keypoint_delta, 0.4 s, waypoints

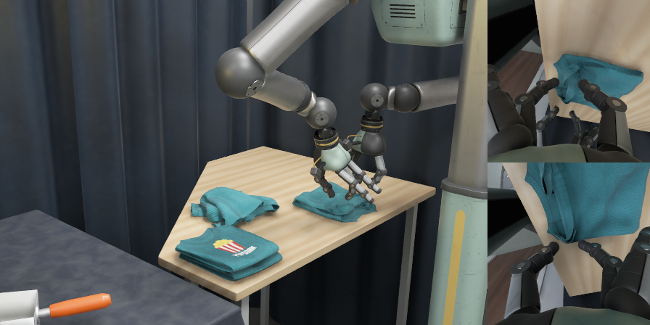R 341 526 1587, -3 100 3, -61 -4 79, 30, tips 0 -25 145, 23 102 129, 0 23 147, -23 103 129. L 253 527 1486, 28 94 18, -77 10 63, 30, tips 0 25 145, 23 -103 129, 0 -23 147, -23 -101 131. Base. Camera 1353, 0 29 96, 100 -1 0

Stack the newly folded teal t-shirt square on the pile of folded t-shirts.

R405511589501498501506501493t500500500i500500500m500500500r500500500 L408510591490498506485505512t500500500i500500500m500500500r500497497 B500500500
